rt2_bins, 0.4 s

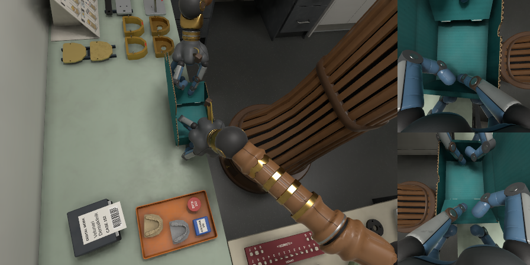R 591 -63 905, 6 59 -81, 70 -60 -38, 15, tips 0 0 179, 34 0 132, 0 35 132, -34 0 132. L 591 100 859, 11 -46 -88, -73 -64 24, 3, tips 0 -9 173, 35 0 132, 3 -31 131, -34 0 132. Base. Camera 744 397 1624, -19 -37 -91, -97 20 12

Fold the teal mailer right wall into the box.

0 129 127 105 125 127 129 232 128 127 128 128 128 128 128 128 128 128 128 128 128 128 128 127 128 128 230 128 133 131 128 128 128 126 126 128 128 128 128 128 128 128
